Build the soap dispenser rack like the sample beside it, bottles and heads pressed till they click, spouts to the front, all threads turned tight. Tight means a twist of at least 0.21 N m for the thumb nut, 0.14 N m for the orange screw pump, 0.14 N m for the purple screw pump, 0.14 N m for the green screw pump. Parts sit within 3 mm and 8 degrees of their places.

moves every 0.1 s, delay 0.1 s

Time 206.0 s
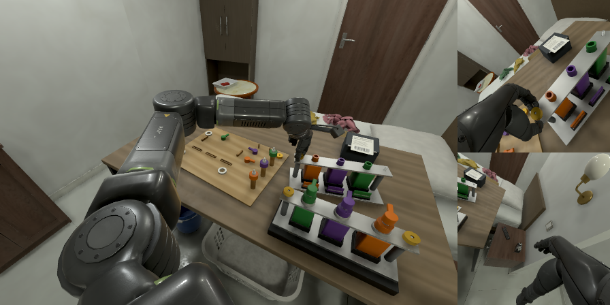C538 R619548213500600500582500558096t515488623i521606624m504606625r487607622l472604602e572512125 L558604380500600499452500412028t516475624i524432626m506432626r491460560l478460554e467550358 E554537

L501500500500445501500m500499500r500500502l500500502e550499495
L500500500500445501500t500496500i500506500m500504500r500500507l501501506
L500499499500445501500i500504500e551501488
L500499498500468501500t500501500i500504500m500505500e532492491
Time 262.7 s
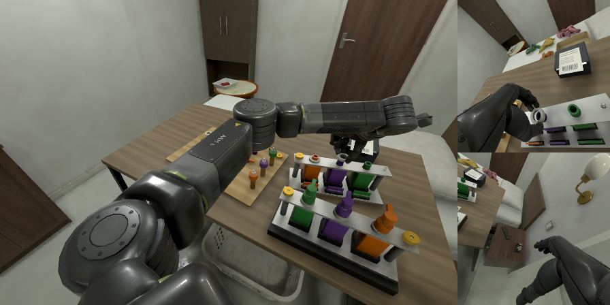C538 R619548213500600500582500558096t515488623i521606624m504606625r487607622l472604602e571512125 L590597371500600501505501400029t515478624i524435625m506434625r490459560l479460554e512551345 E554537

hold
L497499500
L496499500
hold
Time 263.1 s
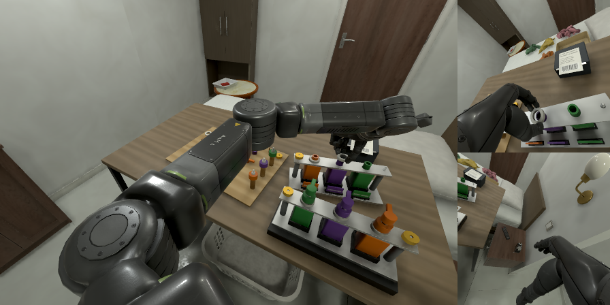C538 R619548213499600500582500558096t515488623i521606624m504606625r487607622l472604602e571512125 L590597371500600501505501400029t515478624i524434626m506434625r490458560l479460555e511551346 E554537

hold
hold
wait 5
L499499502499500501500
L500500503
